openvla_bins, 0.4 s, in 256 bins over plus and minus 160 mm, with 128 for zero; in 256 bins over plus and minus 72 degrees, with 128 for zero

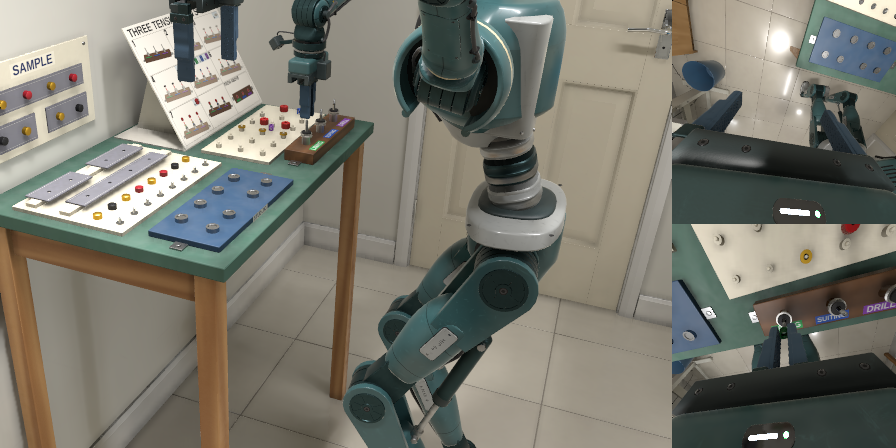R -61 -240 1581, -5 89 46, 35 -41 84, 12. L -168 -216 978, -5 89 45, 32 -42 85, 110. Base. Camera 1466, 5 -89 -45

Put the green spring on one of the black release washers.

127 141 135 128 128 128 21 128 128 128 128 128 128 255 128 128 128
